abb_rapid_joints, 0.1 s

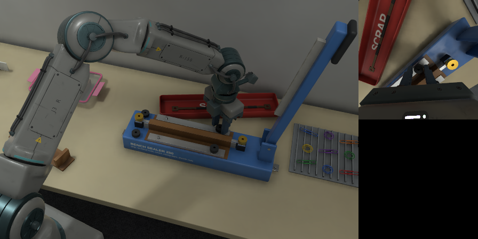R joints -4 50 -47 86 40 61 155, 586 -246 85, 0 -1 -100, -45 -89 1, 30. Torso joints 496. Base. Camera -138 -466 951, 60 29 -75, 45 -89 2
MoveAbsJ [-4.3,50.3,-47.3,86.0,39.9,61.2,154.7], vmax, fine, tool0;
g_MoveTo 29.7;
Set_torso [496.1];
Set_base [0.0,0.0,0.0];

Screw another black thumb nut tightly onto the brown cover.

MoveAbsJ [-4.4,49.9,-47.6,85.9,39.6,61.7,154.9], vmax, fine, tool0;
g_MoveTo 38.7;
